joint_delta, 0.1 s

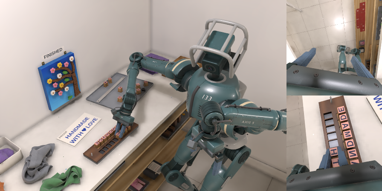R joints 85 68 -104 124 -122 52 41, 452 -234 839, 46 21 -86, 42 -91 1, 21. L joints -10 128 32 98 131 -100 26, 369 348 1164, 0 0 -100, 0 -100 0, 110. Torso joints 336. Base. Camera 866 832 1927, -38 -71 -59, -88 48 -1

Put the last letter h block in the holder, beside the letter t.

R500500500499506499497512 B500500500
